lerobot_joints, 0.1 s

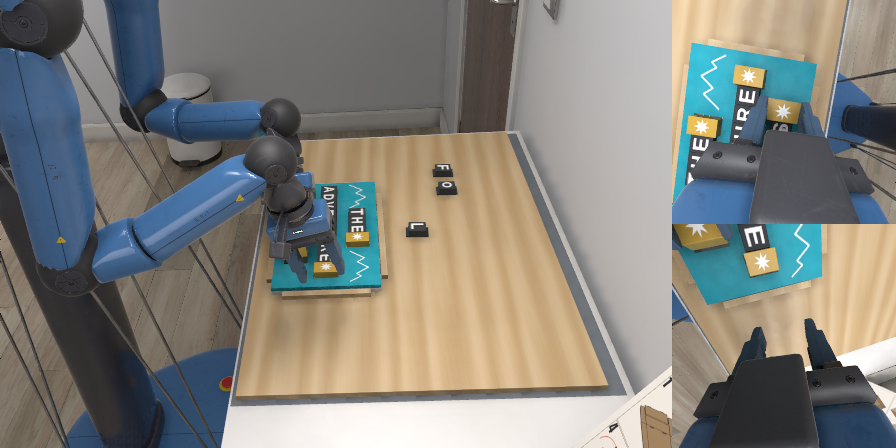R joints -15 -15 130 0 -101 -74, 372 -136 891, 25 7 -97, 97 -1 25, 54. L joints -25 -17 120 27 -85 -65, 317 -7 849, 6 -53 -85, -100 1 -8, 43. Torso joints 699. Base. Camera 443 -947 1590, -4 80 -60, 100 1 -6
{"right_j1.pos": -15.3, "right_j2.pos": -14.8, "right_j3.pos": 130.3, "right_j4.pos": 0.1, "right_j5.pos": -100.8, "right_j6.pos": -74.4, "right_grip.pos": 57, "left_j1.pos": -25.2, "left_j2.pos": -17.2, "left_j3.pos": 119.6, "left_j4.pos": 27.1, "left_j5.pos": -84.6, "left_j6.pos": -64.9, "left_grip.pos": 46, "t1.pos": 699.1, "forward.pos": 0.0, "left.pos": 0.0, "turn_left.pos": 0.0}

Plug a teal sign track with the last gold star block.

{"right_j1.pos": -15.3, "right_j2.pos": -14.8, "right_j3.pos": 130.4, "right_j4.pos": 0.0, "right_j5.pos": -100.8, "right_j6.pos": -74.4, "right_grip.pos": 57, "left_j1.pos": -25.2, "left_j2.pos": -17.1, "left_j3.pos": 119.0, "left_j4.pos": 27.1, "left_j5.pos": -84.1, "left_j6.pos": -65.0, "left_grip.pos": 37, "t1.pos": 699.1, "forward.pos": -0.1, "left.pos": 0.1, "turn_left.pos": 0.0}
